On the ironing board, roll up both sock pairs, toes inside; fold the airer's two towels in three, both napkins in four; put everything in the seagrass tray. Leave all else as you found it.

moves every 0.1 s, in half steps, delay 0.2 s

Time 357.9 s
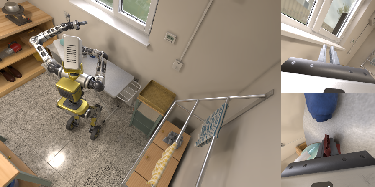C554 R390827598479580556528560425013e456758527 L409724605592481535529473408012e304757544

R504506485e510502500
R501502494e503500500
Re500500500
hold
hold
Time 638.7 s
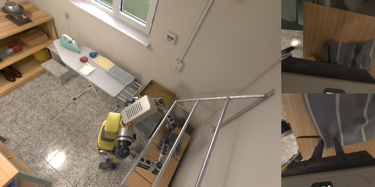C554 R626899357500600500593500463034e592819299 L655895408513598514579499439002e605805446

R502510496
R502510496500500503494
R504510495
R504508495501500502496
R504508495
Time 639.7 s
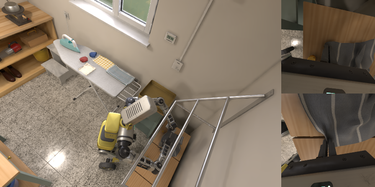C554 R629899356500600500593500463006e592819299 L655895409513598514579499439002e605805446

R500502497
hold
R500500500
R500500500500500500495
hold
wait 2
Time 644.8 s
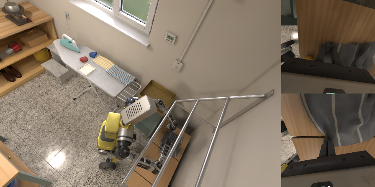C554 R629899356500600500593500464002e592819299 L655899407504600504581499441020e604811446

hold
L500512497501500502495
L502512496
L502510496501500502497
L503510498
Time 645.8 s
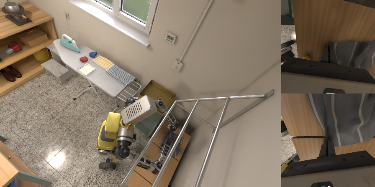C554 R629899356500600500593500464002e592819299 L657899406503600505581500441002e605812443

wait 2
Re492520496
Re485540493
Re481550494
Re479550498
Re480550502
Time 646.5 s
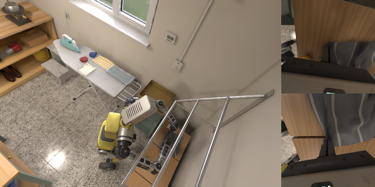C554 R629899356500600500593500464002e591823299 L657899406503600504581500441002e605812443

Re479548505
Re477548509
Re480540509
hold
hold
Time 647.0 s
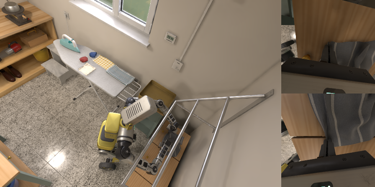C554 R629899356500600500593500464002e585836299 L657899406503600504581500441002e605812444

hold
R503488498499500496500 L500492497498498497500
R507476493496502491500 L501480494493496493500e499476520
R508468490495502486500 L503468493490494490500
R508466490494502485500 L504464492489494488500
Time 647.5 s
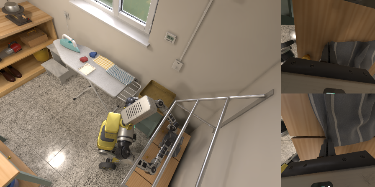C554 R629898356501600500593499464002e584838299 L657899406504600504581499441002e605811444

R509462489494502485500 L504462492489494488500
R509458489492502486500 L506458491488494486500
R508456487491502484500 L506456491488494486500
R509454489493502483500 L508454490488494486500
R510454486493502483500 L508452490488492486500
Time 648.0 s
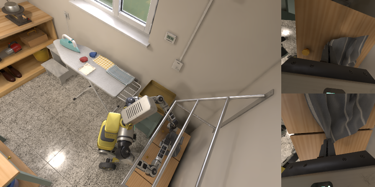C554 R631888353514599494591485462002e584834295 L658889404515599495583484447002e603804452

R511452485493502483500 L508452490489492484500
R510450486490502482500e503486490 L508450490489494484500
R512450486492504481500 L508450490489494484500
R511448485492502481500 L509448489489494484500
R511448485492502481500 L506448488489494484500
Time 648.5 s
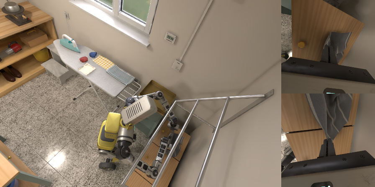C554 R634876349530595487587467462002e585829292 L660876401529595486583467454002e601797460

R511448485490502482500e509466491 L508448490489494484500e489474515
R511448485490502482500e512454489 L508448490490494482500
R511446485492500481500e511446488 L509446489490494482500
R511448485492500481500e508448487 L508446487492496481500
R511448485492498481500e505456489 L508448487492498481500
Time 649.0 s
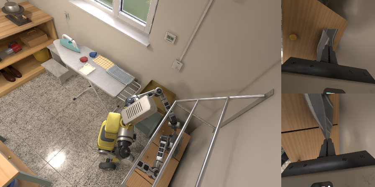C554 R637862345545587479579450464002e587821289 L662862398545587479579451463002e597791465

R511448485492498481500e502454486 L508450490491498480500
R510450486491498480500e503448490 L508450490491498480500
R511450488491498480500e503446493 L508450490491498480500
R511452488491498480500e500454493 L508452490491498480500
R510454486492498481500e497462492 L506454491491498480500
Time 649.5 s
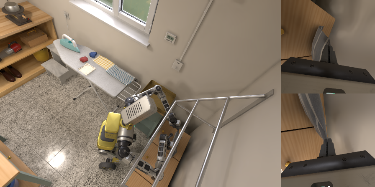C554 R640848341560576474569434469002e589808286 L664848395560576474569435470002e595787468

R508456487492498481500e496458491 L506456491491498480500
R509458489491498480500e495458493 L506458491491498480500e497518510
R509460489491498480500e497464495 L506462491492498479500e496526512
R509464489491498480500e495466496 L505464494492496479500e498534511
R508468490491498480500e494462499 L504466492491496480500e500536510
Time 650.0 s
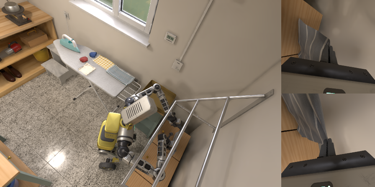C554 R643835338573561470556421476002e588797284 L666836392573561469556421477002e593787472

R506470491491498480500e496462501 L504470495492498481500e497538510
R504482495e496476498 L503484498495500486500
R502494499499500496500e498490497 L500494500
hold
hold
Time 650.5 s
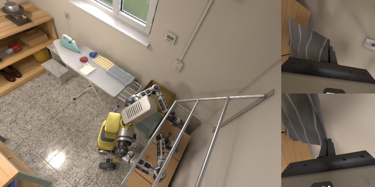C554 R644828336583546467543411483002e587788284 L667828391583546467543411483002e592796474

hold
hold
hold
hold
hold
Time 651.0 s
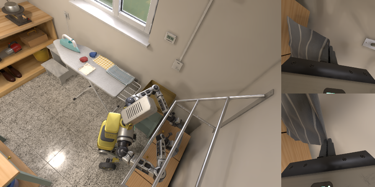C554 R645828335583546467542411483002e587788284 L667828391583545467542411483002e592796474

hold
hold
hold
hold
hold
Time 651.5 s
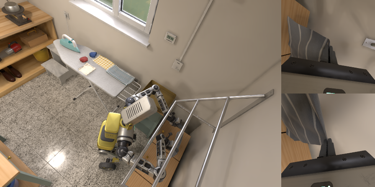C554 R645828335583546467542411483002e587788284 L667828391583545467542411483002e592796474

hold
hold
hold
hold
hold
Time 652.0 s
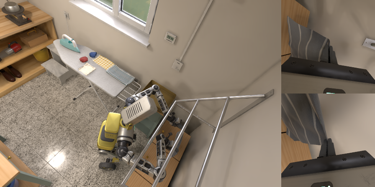C554 R645828335583546467542411483002e587788284 L667828391583545467542411483002e592796474

hold
hold
hold
hold
hold
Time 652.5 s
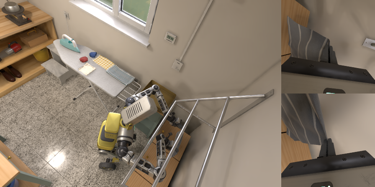C554 R645828335583546467542411483002e587788284 L667828391583545467542411483002e592796474

hold
Re501518494
Re503542493
Re503560493
Re503566493
Re498568494
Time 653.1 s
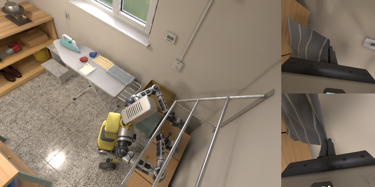C554 R644828336583546467542411483002e587792283 L667828391583545467542411483002e592796474

Re497566500
Re497560502
R500500500e496548505
Re498526504
R500498500499500498500
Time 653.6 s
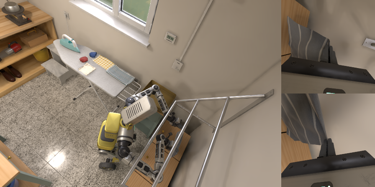C554 R645828335583546467543411483002e587809282 L667828391583545467542411483002e592796474

R500500500
hold
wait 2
B497500498
B489500493
B480500487
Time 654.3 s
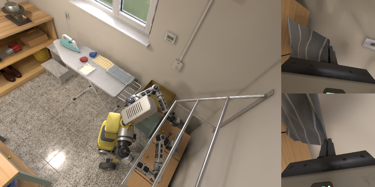C554 R645828335583545467542411483002e587812283 L667828391583545467542411483002e592796474

L498498501500498500500 B470500481
B462501476
R499500498 L499498498500500500500 B454501471
L499498498 B447502467
R499500498 B441502463
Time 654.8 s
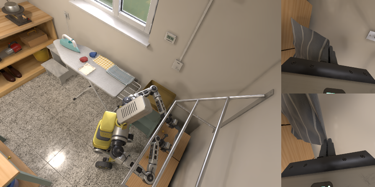C554 R631828330581545463541411481002e570812280 L656828384581546463542411481002e585796471

B437502460
B433503457
B431503455
R498498501 B429503455
L500500500 B429503455
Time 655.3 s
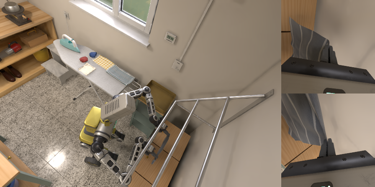C554 R592828319575545452538411476002e524812278 L624828369575546452539411476002e567796465

B430503456
B433503457
B437502459
B441502462
B447502466
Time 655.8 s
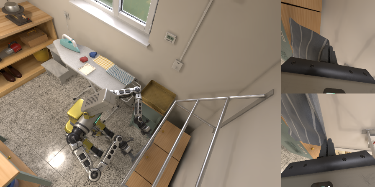C554 R544828313566545440533411470002e471812285 L585828357566546441534411470002e544796462

B454502471
B461501476
B469500481
B478500486
R503502500 L504502502 B488500492
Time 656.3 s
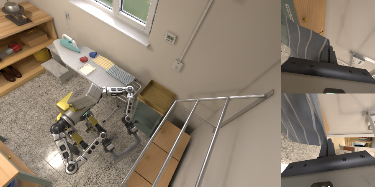C554 R510828314559545433530411466002e434812294 L555828353559545433530411466002e528796462

L504502502
hold
hold
hold
hold
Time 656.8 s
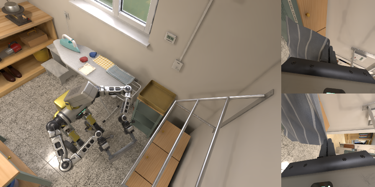C554 R502828315557545431529411465002e426812297 L549828353557546431529411465002e524796462

hold
hold
R500494500 L500494500
R500486500e500486500 L500486500e500486500
R500474500e500472500 L500474500e500472500
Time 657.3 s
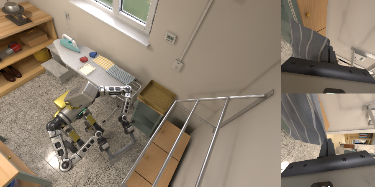C554 R502828315557545431529411465002e426812297 L549828353557546431529411465002e524796462

R500464500e500462500 L500464500e500462500
R500456500e500458500 L500456500e500458500
R500448500e500452500 L500448500e500454500
R500446500e500450500 L500446500e500452500
R500450500e500452500 L500450500e500452500
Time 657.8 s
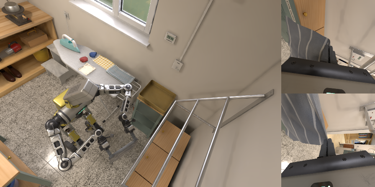C554 R502820315557545431529411465002e426804297 L549820353557545431529411465002e524788462

R500454500e500454500 L500454500e500454500
R500454500e500454500 L500454500e500454500
R500454500e500454500 L500454500e500454500
R500454500e500454500 L500454500e500454500
R500456500e499454498 L500456500e500454500
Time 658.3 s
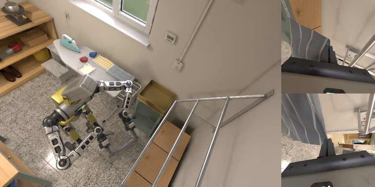C554 R502806315557545431529411465002e426792297 L549807353557546431529411465002e524776462

R499456498e499456498 L500456500e500456500
R499458498e499460498 L500460500e500460500
R500462500e500464500 L500462500e500462500
R500464500e500464500 L500464500e500462500
R500466500e500464500 L500466500e500464500
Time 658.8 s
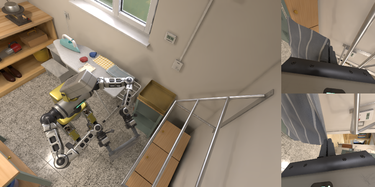C554 R502795315557545431529411465002e426780297 L549795353557546431529411465002e524764462

R500464500e500464500 L500464500e500464500
R500462500e500462500 L500462500e500464500
R500464500e500462500 L501462502e500464500
R500462500e500462500 L501462502e500462500
R500460500e500462500 L500460500e500460500
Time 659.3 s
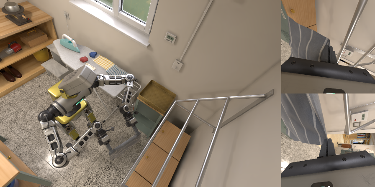C554 R502785315557545431529411465002e426770297 L549785353557546431529411465002e524754462

R500460500e500462500 L500462500e500462500
R500468500e497464500 L500468500e500464500
R500478500e497472500 L500478500e500470500
Re496486498 L500490500
R499498498
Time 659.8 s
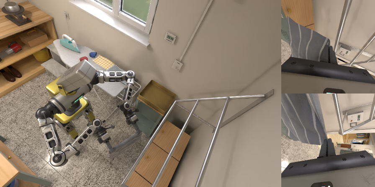C554 R502775315557545431529411465002e426760297 L549776353557546431529411465002e524744462

hold
hold
hold
hold
hold
R496496505501498502500 L493496507501498502500
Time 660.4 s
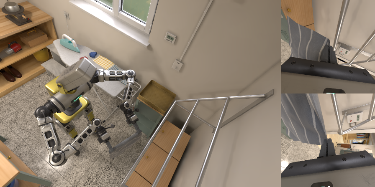C554 R502774315557545431529411465002e426758297 L549774353557546431529411465002e524742462

R490492510502496503500e497482495 L486492515502496503500e499504508
R481486515506494505500e493466490 L474486526506492505500e500512510
R478482520509490509500e489458488 L462482536509490509500e499514513
R472478527511488512500e485454486 L452476546510488510500
R466474531511486512500e484450487 L443472552511486512500
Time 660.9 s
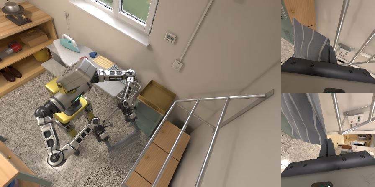C554 R500772318558549435533413464002e425755296 L545772357558549435534413464002e524743463

R462470534512484514500e480442489 L439470555514484512500e498478504
R462470534513484515500e476438490 L437470556515484514500e497468500
R464470535513484515500e475440493 L437472556513484515500e495460496
R464472532514486512500e475448496 L440470554512484514500
R467476530511486512500e479466498 L446474548511486512500e500476493
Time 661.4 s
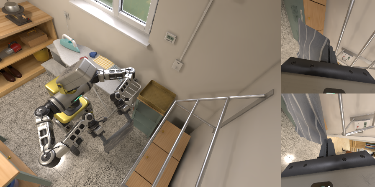C554 R491765326559562449548422461002e421741293 L529765371559562449548422460002e523739466

R473480524510488510500e486480498 L454478539510488510500e503510481
R481486518507492507500 L466486528507492507500e508534470
R488490511503496505500 L479492519506494505500e508534473
R493494505502498503500 L491496509e505518487
Le501504494
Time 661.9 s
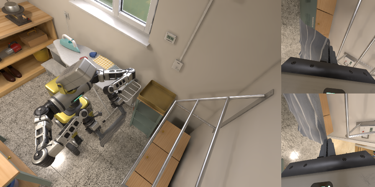C554 R483759332558571460559430460002e416732293 L517759382558571460558430460002e523737463

hold
R502502499 L500500500
hold
hold
B500500503
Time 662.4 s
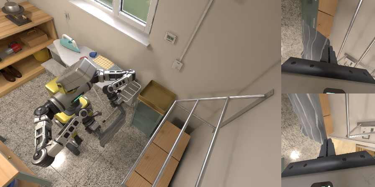C554 R483759333558572461560431460002e415732292 L516759382558572461559430459002e524739461

B500500508
B500500515
B500500522
B500500530
R501500502 B500500536
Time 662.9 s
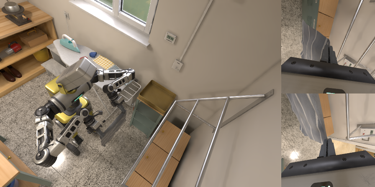C554 R485759335559572463561431461002e418732293 L517759385559572463560430461002e523739463

L501500502 B499500542
B499500548
B499500554
R500498500500498500500 B499500560
B499500565
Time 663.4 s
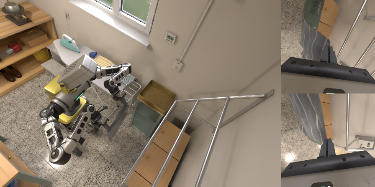C554 R496759348564572472566431471002e435732295 L520759403564572472566430471002e514739479

L500500503500498500500 B499500569
R500500503 B499500573
B499500577
B499500580
B499500582
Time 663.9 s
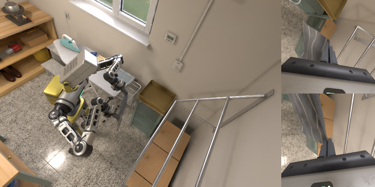C554 R509759372569572490571431489002e462732305 L519759431569572490571430489002e495739503

B498500584
R500500500 B498500585
B499500586
B499500587
B499500586
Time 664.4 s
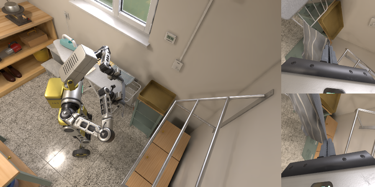C554 R516759405569572511571431511002e492732327 L507759464569572511571430511002e463739525

B498500585
B498499583
B499499582
B499500579
B499500576
